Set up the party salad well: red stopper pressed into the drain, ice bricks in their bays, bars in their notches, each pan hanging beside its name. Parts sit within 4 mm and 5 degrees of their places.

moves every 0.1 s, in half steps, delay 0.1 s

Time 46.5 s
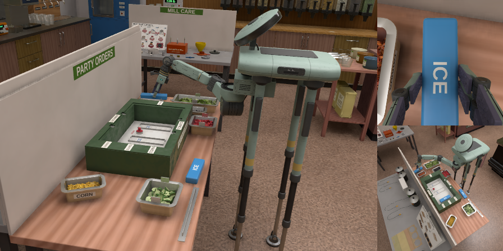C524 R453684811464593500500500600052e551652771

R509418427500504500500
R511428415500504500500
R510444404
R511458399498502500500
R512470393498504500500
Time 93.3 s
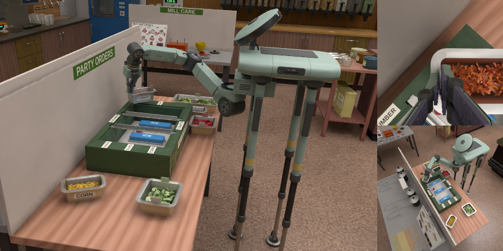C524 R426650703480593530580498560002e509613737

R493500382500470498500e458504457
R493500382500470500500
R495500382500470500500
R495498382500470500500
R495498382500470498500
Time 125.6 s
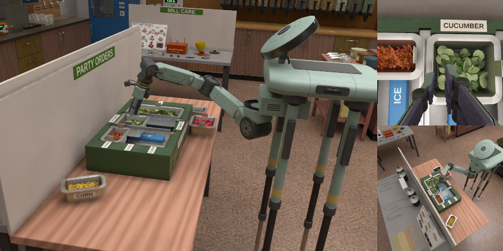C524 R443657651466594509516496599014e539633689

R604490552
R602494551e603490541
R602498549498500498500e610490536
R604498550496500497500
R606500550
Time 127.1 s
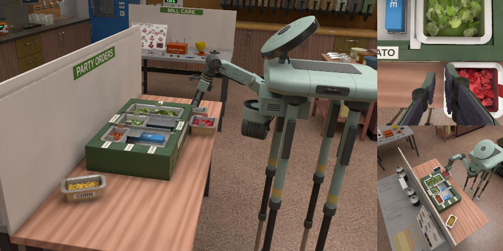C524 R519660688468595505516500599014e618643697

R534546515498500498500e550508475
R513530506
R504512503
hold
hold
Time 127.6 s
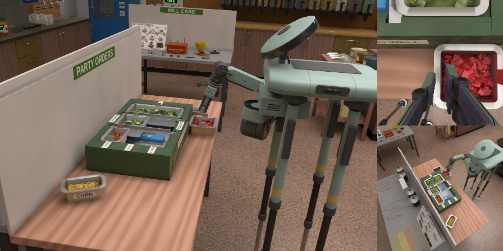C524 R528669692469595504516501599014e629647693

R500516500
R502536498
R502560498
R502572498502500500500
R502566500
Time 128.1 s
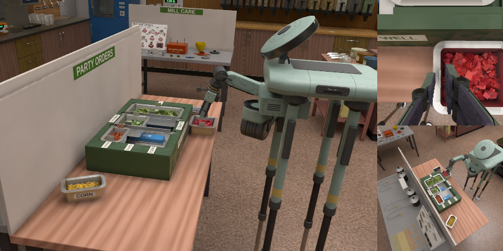C524 R528679692470595505516500599014e631653692

R502552498
R502536498
R500526500
hold
R500504500
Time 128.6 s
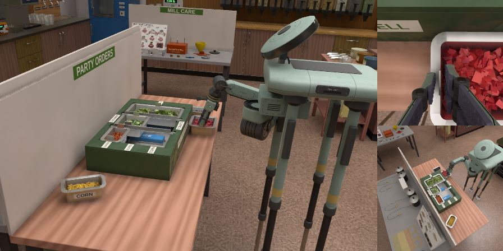C524 R529688691469595505516500599014e633658691

R500504500500500498486
hold
hold
R500504502500500500500
hold
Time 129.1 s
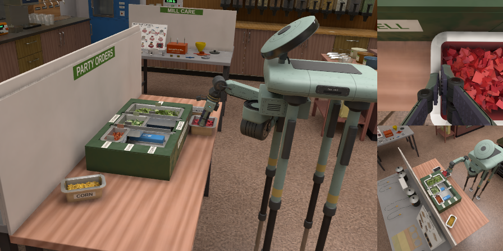C524 R529688692470595505516500599003e633658691

hold
hold
hold
hold
hold
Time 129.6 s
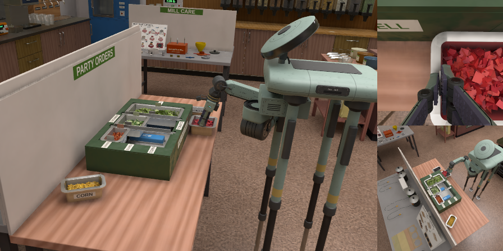C524 R529688692470595505516500599002e633658691

R500488500
R500468500
R500440500
R500418500
R498398498
R495390495
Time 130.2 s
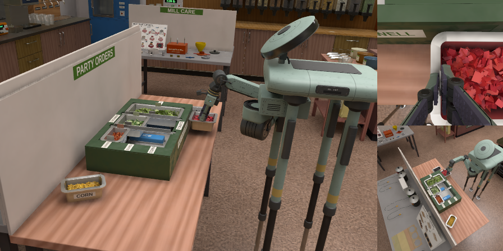C524 R529676691470595504516501599002e630649692

R489392490
R482402483504500501500
R473420476
R468446471
R455470461
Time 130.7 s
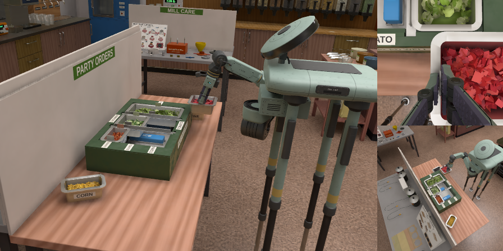C524 R525653688470595505516500599002e624636693

R443488449504498501500
R429498435
R420498428
R418498425
R418498425504500501500e403456502
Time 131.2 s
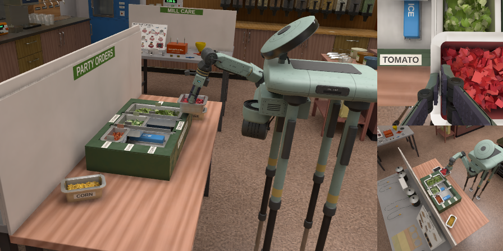C524 R507650672470595506516499599002e603622696

R418498427e388478506
R416498425504500501500e378486502
R416498425e373500499
R420498428e383494487
R425498430e394492480
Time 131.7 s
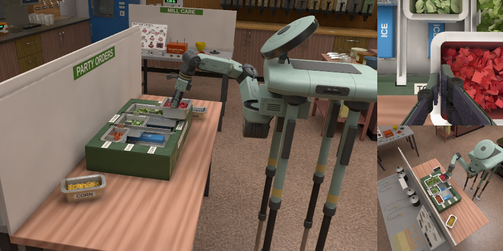C524 R486650653471595507516497599002e573619696

R436500440504500501500e404502480
R450500454e424506483
R464502468
R482498485
R495496495
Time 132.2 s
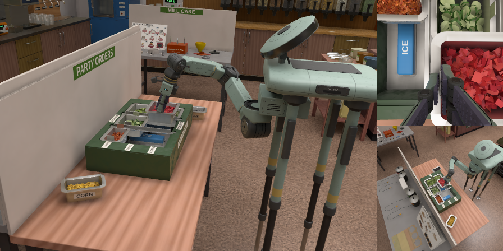C524 R472651641471595508516497599002e556619692

hold
hold
R504518501500500500500
R504538499498500502500
R504554499496502501500
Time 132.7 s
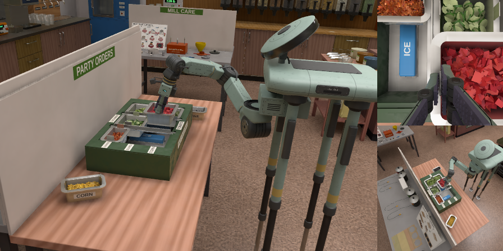C524 R472653641470595507516498599002e556620692

R502552498496500501500
R502550500
R502544502498500500500
R501530504
R503520507
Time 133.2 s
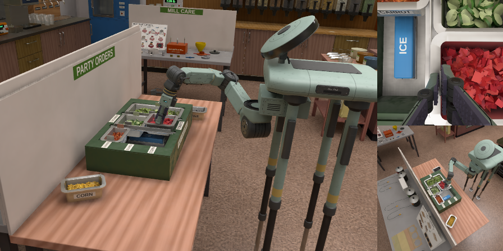C524 R472667641469595503516502599002e558628696

R501516504506500501500
R500520500508500499500
R500520498510500498500
R502516498510500498500
R502508498508500499500
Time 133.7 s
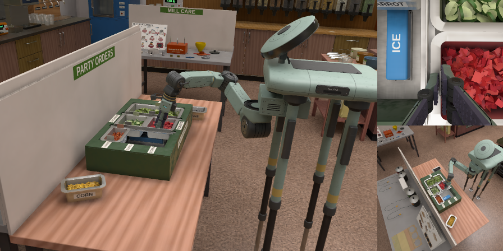C524 R472673641470595507516497599002e557629696

hold
R500498500
hold
R500500500500500500510
R500500500502500500503
R500502500502500500500
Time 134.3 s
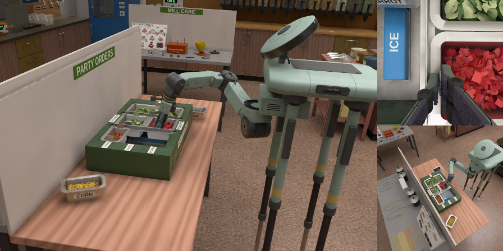C524 R473673641470595508516497599008e557629696

hold
hold
hold
R500484500
R500462502
R501440504500502500500
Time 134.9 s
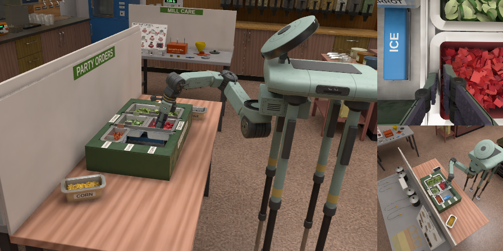C524 R473672641470595509516496599008e557628695

R504434513500506500506
R508444540500516500500
R516460571500524502500
R521476594500530502500
R525484607500534502500e557506514
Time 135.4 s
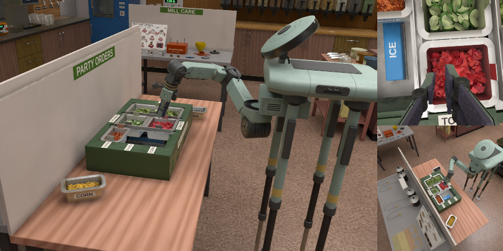C524 R474658649470595512526496597014e562622695

R524490611500538500500
R524492609500540500500
R525494603500540500500
R525496603500540502500
R523498602502540502500
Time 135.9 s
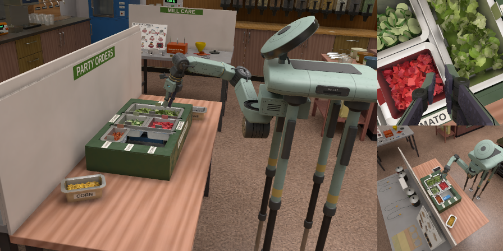C524 R481655678476595521559497581014e578623698

R522498598502538502500
R522498594502538500500
R522500594502540500500
R522502594502540500500
R524502597502540502500
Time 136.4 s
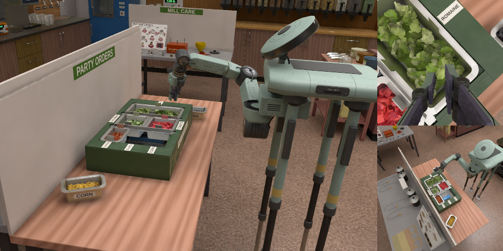C524 R486655701482594528581498559014e583622698

R524502599502538502500
R524504599502538502500
R523508602502540500500
R523510602502540500500
R525514607502540502500
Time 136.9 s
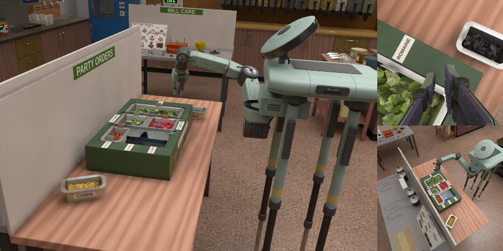C524 R493656729493594533597499524014e584622698

R525520607502538502500e483518508
R525532605502536500500e478526509
R522544594502532500500
R515548565504522501500
R507544535504512501500
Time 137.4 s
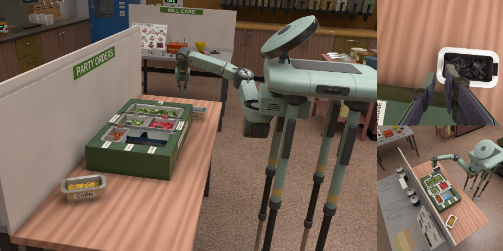C524 R500664755503594534600499492014e579627700

R500528514
R497512504
hold
R500500498
R500502500
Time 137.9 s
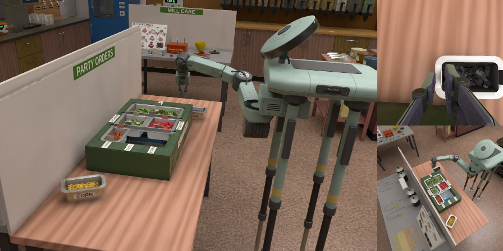C524 R500669758504593535599500489014e579629700

R500518500
R502536498
R502558498
R502572498
R502568500
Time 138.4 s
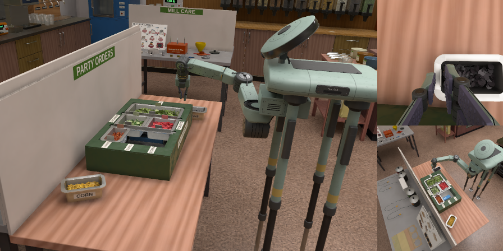C524 R500675758504593536599500489014e580632701

R500554500
R500536500
R500526498
hold
R500504500
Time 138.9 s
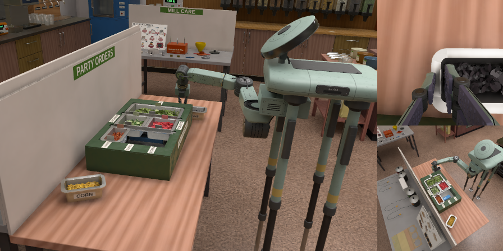C524 R501688758504593536599500489014e582638703

hold
R500504500498500500486
hold
hold
R500504500500500500500
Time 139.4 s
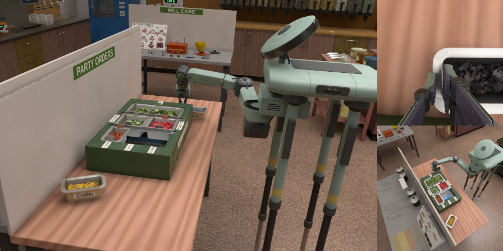C524 R501688757504594535599500489003e582638703

hold
hold
hold
hold
hold
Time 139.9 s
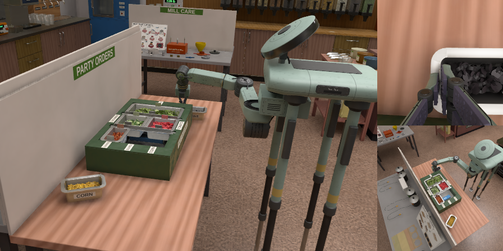C524 R501688757504594535599500489002e582638703

hold
R498486500
R498466500
R499436496500496500500
R497414492500492498500
R494396483500486498500
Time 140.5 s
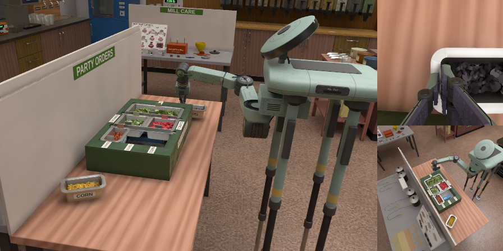C524 R500680757503594535600501491002e582633702

R490390470500480498500
R486392456500476498500
R480400442500474498500
R473418425500474498500
R468436414500474498500
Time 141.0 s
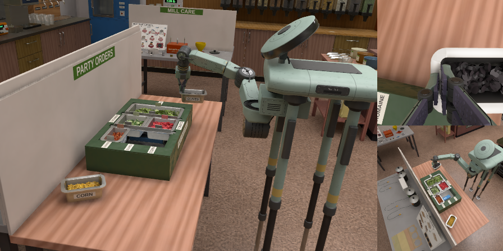C524 R497654747497593535599500510002e581621697

R466456402500472498500e493490495
R465472396500472498500e490502501
R461488391498472500500e490504501
R461494391498470498500
R462498389500470498500
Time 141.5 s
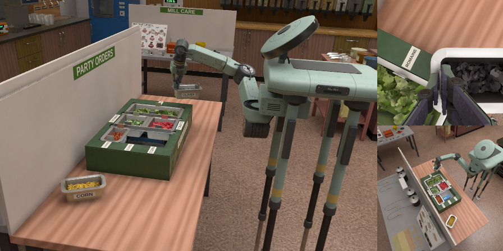C524 R489645724490593534595499531002e580619697

R460498387500468498500e472508500
R463500392500470498500e465512501
R461502391498468498500e462504496
R461500391500470498500e461494492
R462498389500470500500
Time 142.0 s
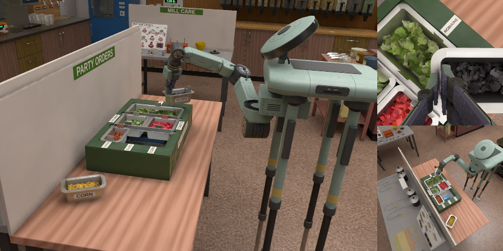C524 R478645693481594530581498558002e570619696

R462498387500468500500
R462500389500468498500
R462500389500468498500
R462500387500470498500
R463498392500472500500
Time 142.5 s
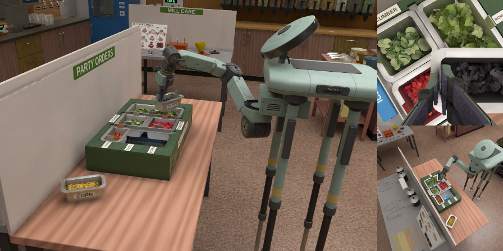C524 R468646664474594524562497578002e557617691

R462498389502470500500
R462500389502470500500
R463500392500472500500e433498462
R463502392500474500500
R462504389500474500500
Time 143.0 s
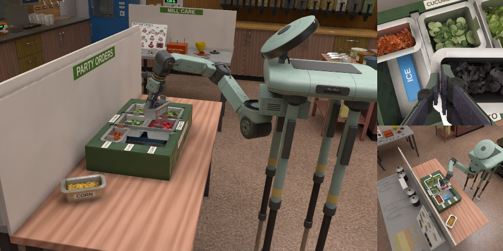C524 R458646636469594517540497592002e540616681

R463504392502474500500
R465506394502474500500
R466508400502478500500
R472510415500482500500e448508452
R479514434500488500500e455524465
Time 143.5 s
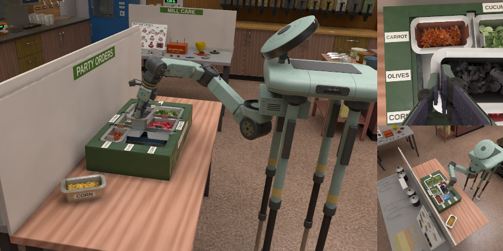C524 R449648609467594511520496598002e524615667

R486516459e463534478
R493512481e477526491
hold
hold
hold
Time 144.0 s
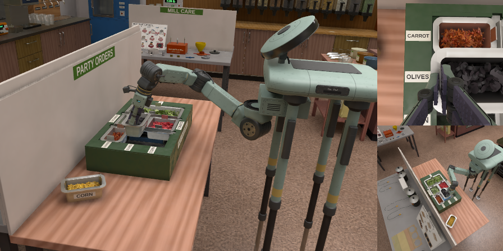C524 R446651601466594509516496599002e519620664

R500524498500498502500
R503548496
R502564498
R502564500
R500560500
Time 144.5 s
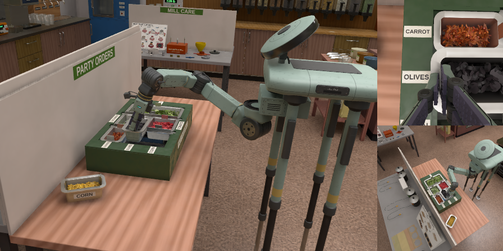C524 R447659600465593508515497599002e519624667

R500550500
R501538504
R503524507
R501516504
R500514502
